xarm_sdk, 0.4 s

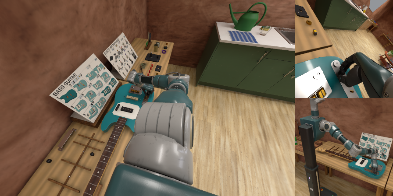R 222 -636 76, 0 1 -100, -87 -49 -1, 15, tips 15 29 124, 24 59 126, 6 60 125, -10 40 66, -21 40 59. Base. Head -74 53. Camera 71 -79 769, 16 -58 -80, -96 -27 0
arm.set_servo_cartesian([222.2, -635.8, 76.5, -179.6, 0.3, -61.0])
arm.set_gripper_position(137)
arm.move_thumb(15.0, 29.1, 124.2)
arm.move_index(23.7, 58.7, 125.6)
arm.move_middle(6.1, 60.4, 125.0)
arm.move_ring(-10.0, 40.0, 66.2)
arm.move_little(-21.5, 39.5, 59.4)
base.move(0.0, 0.0, 0.0)
head.move(-74.4, 52.8)

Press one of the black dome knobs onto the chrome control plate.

arm.set_servo_cartesian([222.7, -635.6, 78.8, -179.6, 0.4, -61.0])
arm.set_gripper_position(0)
arm.move_thumb(16.1, 41.8, 120.7)
arm.move_index(22.7, 53.4, 123.1)
arm.move_middle(6.1, 56.4, 123.0)
arm.move_ring(-10.0, 40.0, 62.4)
arm.move_little(-20.5, 39.5, 56.4)
